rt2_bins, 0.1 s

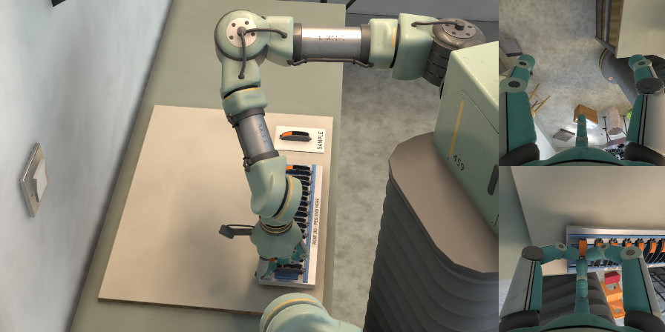R 387 -148 878, -7 -16 -99, -76 -64 15, 9, tips 0 -13 133, 12 8 133, -9 5 131. L 522 293 1106, 0 0 -100, 0 -100 0, 142, tips 0 82 147, 71 -41 147, -71 -41 147. Base. Camera 722 750 2113, -21 -67 -71, -95 31 -1

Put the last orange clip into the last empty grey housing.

0 127 128 127 128 128 128 244 128 128 128 128 128 128 128 128 128 128 128 128 128 128 128 0 128 128 128 128 128 128 128 128 128 128 128 128
